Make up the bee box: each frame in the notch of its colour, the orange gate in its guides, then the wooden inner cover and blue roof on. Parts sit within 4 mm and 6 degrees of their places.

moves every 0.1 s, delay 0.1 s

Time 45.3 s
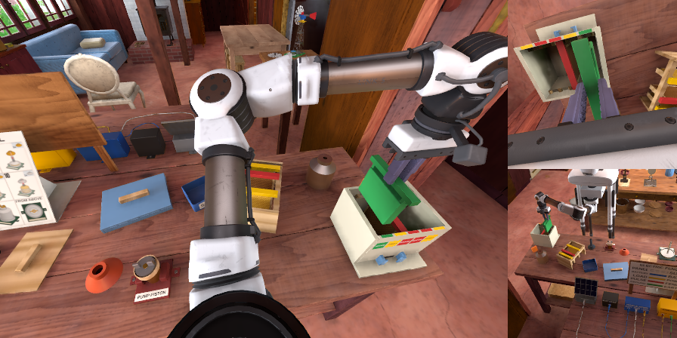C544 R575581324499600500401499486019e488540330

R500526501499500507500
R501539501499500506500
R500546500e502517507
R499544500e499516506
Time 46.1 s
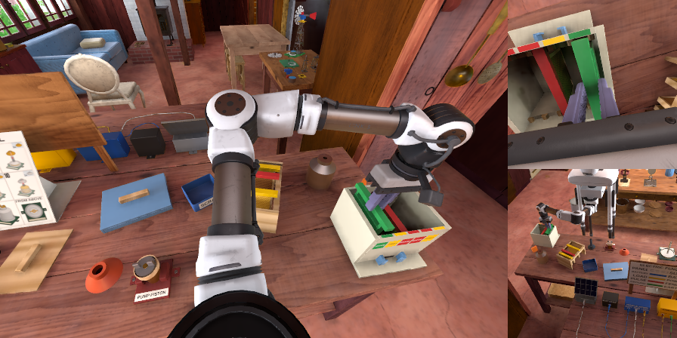C544 R575608324492600498401491486019e491551334

R500520499
R500516500
R499513500500500500510
R499507500500500500503
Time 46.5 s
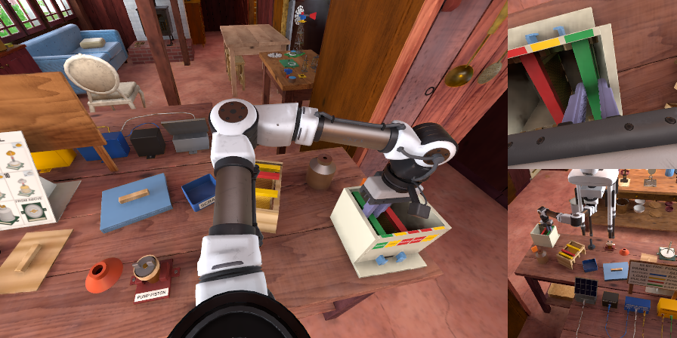C544 R575617324492600498401491486019e491555336

hold
hold
hold
hold
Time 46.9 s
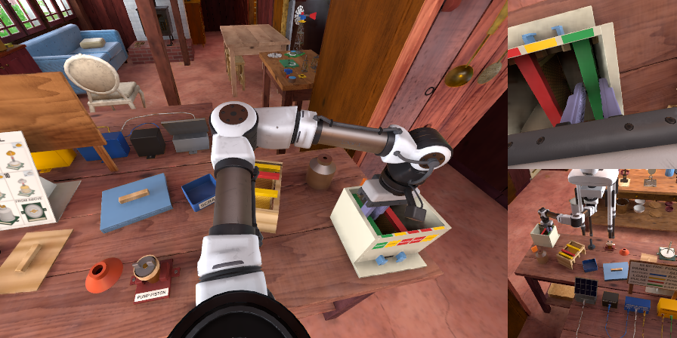C544 R575619324492600498401491486022e491556336

hold
R500497500e500496499
R500480500e501486496
R498464501500499500500
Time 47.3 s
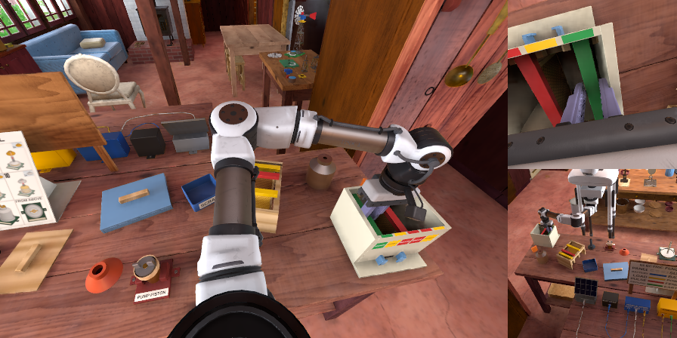C544 R575618324492600498401491486022e491556336

R485462505500495500500
R472470509500489499503
R464481512500484499500
R462489513500482499500e459492488
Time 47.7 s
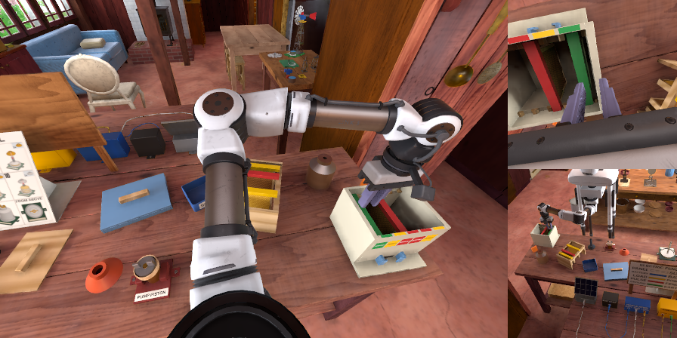C544 R568604326492600498403492478022e484549333

R461495513500481499500e459493486
R461497513501480499500
R461499513501480499500
R461500513500481500500
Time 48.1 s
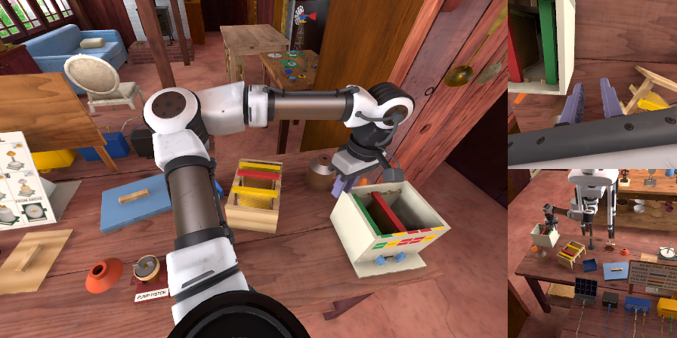C544 R552601332495600497413494452025e465546327

R461500513500481500500
R461500513501480500500
R460500513501480499500e467498476
R460501513501480499500e469498475
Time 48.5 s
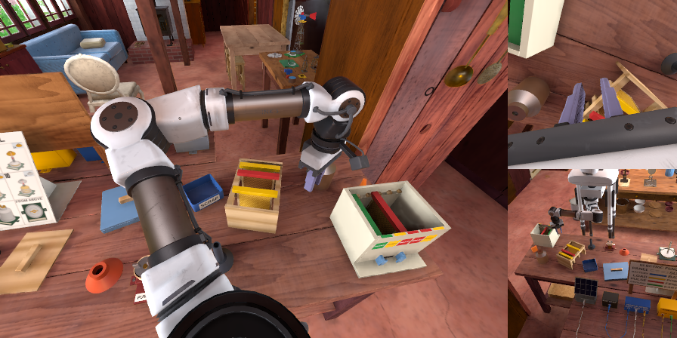C544 R535601338497600497431496428025e450547320

R461502513501481500500e471499475
R461503513501481500500
R461506514501480500500
R462510513501480500500
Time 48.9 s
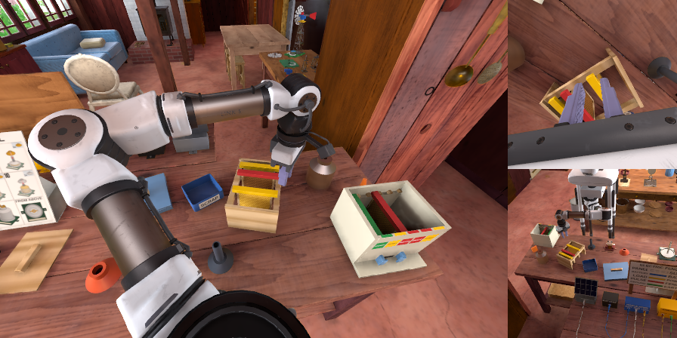C544 R518601344499600498455497411025e437546309

R467517512502482500500
R473521509502485500500
R483520506501491500500
R493515503500496500500e496503497
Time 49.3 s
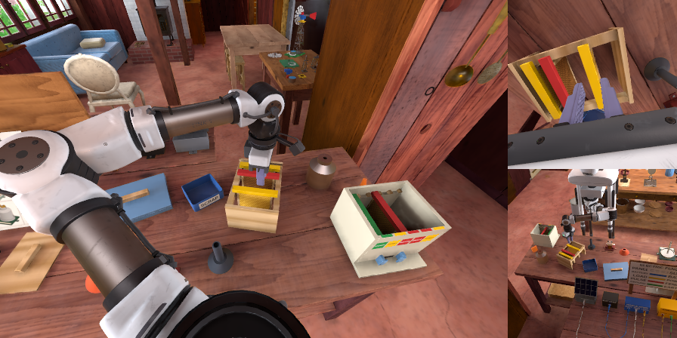C544 R503608349500600500480500402025e428550301

R498508501
hold
hold
R500512500
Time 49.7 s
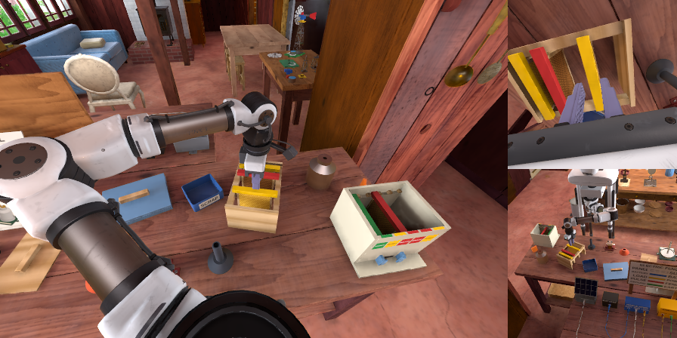C544 R501612349500600499484499401025e427551300

R501523500
R501524500
R500519500
R500510499
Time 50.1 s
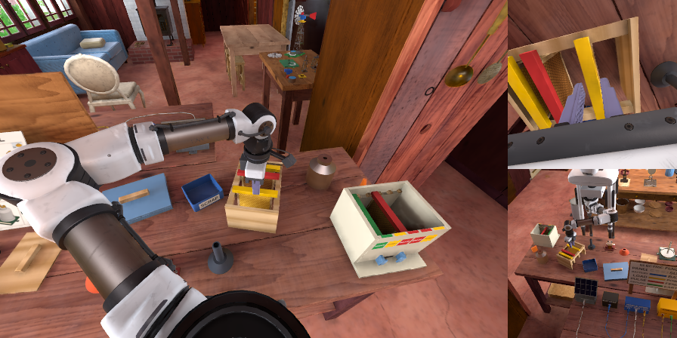C544 R502619349500600499484499401025e427555301

hold
R500500500
R500500500500500500494
hold
hold
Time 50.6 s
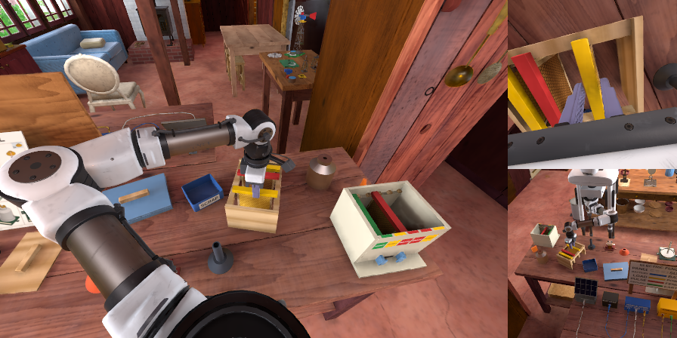C544 R502622349500600500484500401025e426556302

R500500500500500500494
hold
hold
R500500500500500500494
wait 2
R500488500
R500475500e502486496
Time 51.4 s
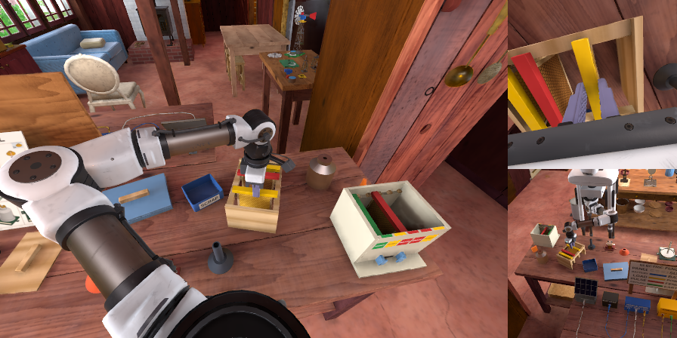C544 R502622349500600499484499401019e426556302

R500460500e503480494
R500449500e505476493
R501443500
R503444500
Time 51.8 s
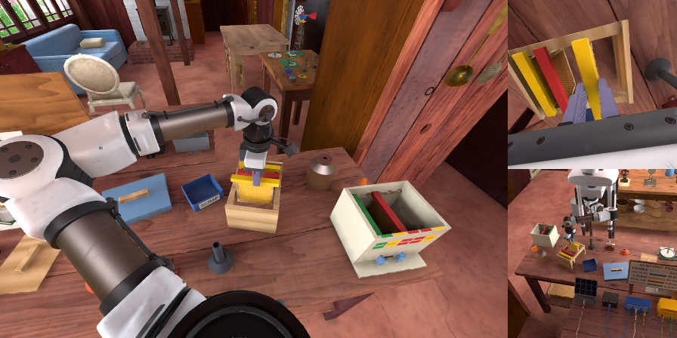C544 R502606349500600499484499401019e427548299

R515452496500505500500
R528463492500511500500
R536475490500516500500e520499523
R539485489500519500500e521508529
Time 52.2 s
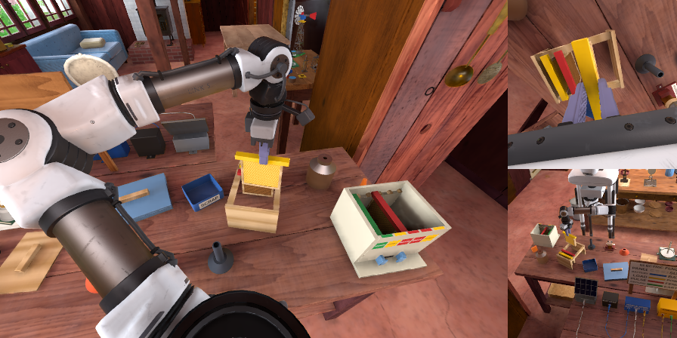C544 R508585347500600499476499403019e433540301

R541493489500520500500e524505528
R542496488500520500500e527499524
R542498488500519500500e528498522
R541499488500519500500e529498521
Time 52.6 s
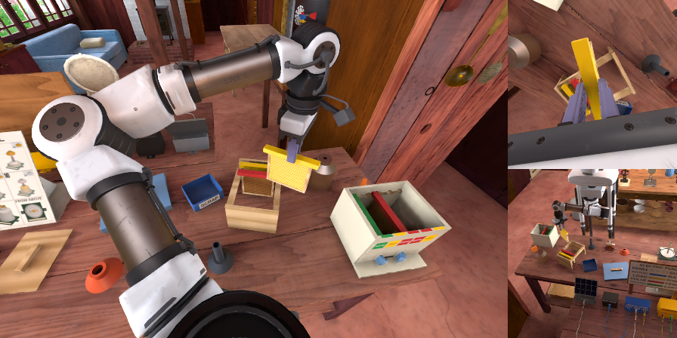C544 R525581342499600499449499414019e444542312

R541499488500519500500e531498521
R542499488500520500500e533499520
R542500488500520499500e535500518
R541500488500519499500
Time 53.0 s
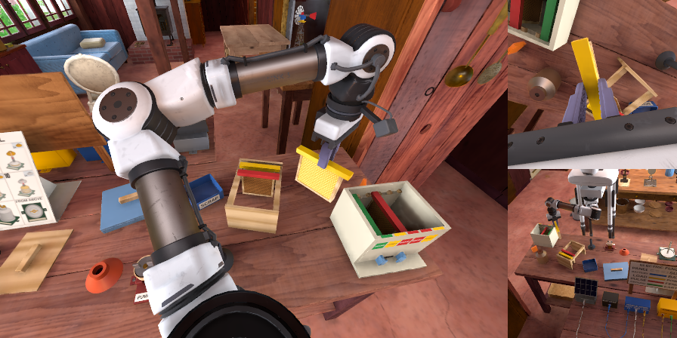C544 R543581337499600499426499433019e458541321

R541499488500519500500
R541499488500520500500
R542500488500520500500
R541500488500519500500
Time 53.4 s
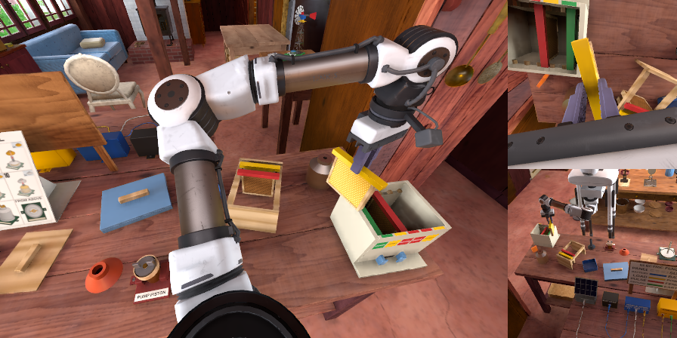C544 R561581332499600499410499457019e474541328

R540499488500518500500e539499506
R537499489500515499500e535498503
R527499492501510499500
R517499495
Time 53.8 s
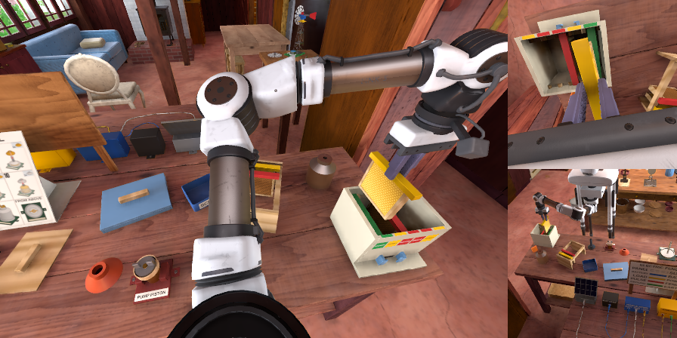C544 R578581327499600499402499483019e491542331

R508499498500501500500
hold
R500500500
hold
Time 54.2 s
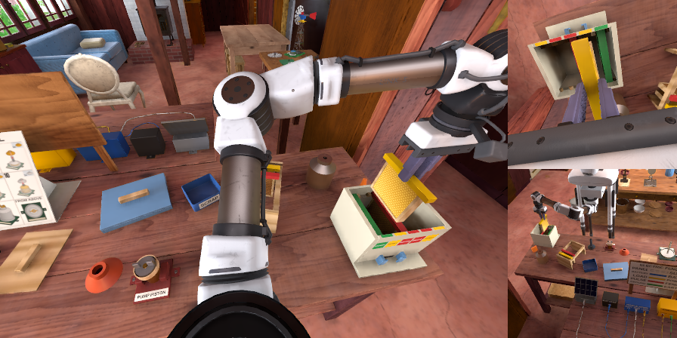C544 R583581326499600500401499487019e496542331

R500502500
R500512500
R500525500
R500538500
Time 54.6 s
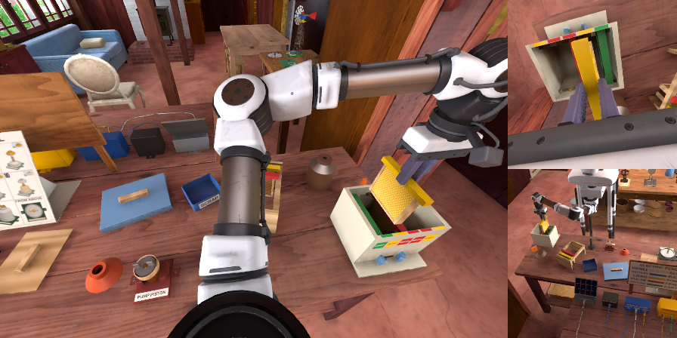C544 R583585326499600500401499487019e496543332

R499547500e496519507
R500544500e496517506
R500536500e498515505
R500529500
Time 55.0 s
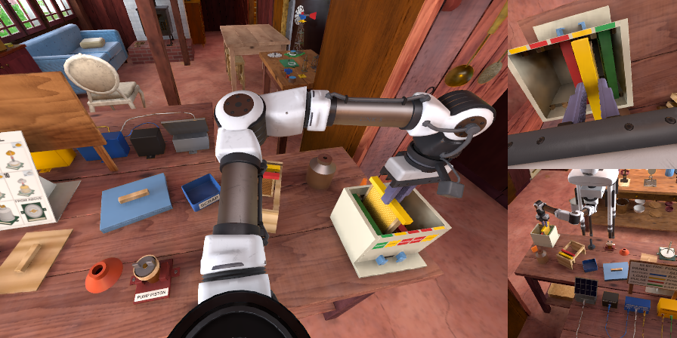C544 R583603326499600500401499486019e495551334

R500524500
R500521500
R500520500
R499517500
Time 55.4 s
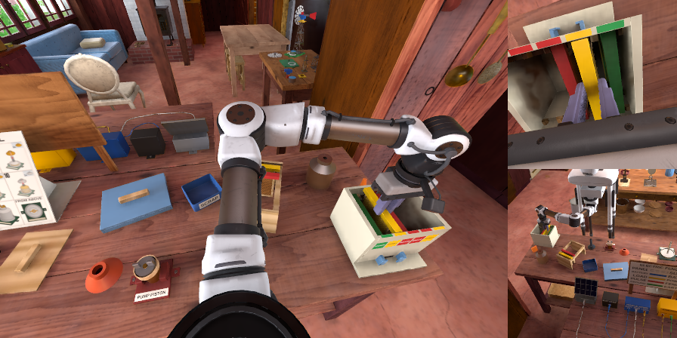C544 R583614326499600500401499486019e495556336

R499512500500500500510
R500506500500499500503
hold
R500500500500500500500
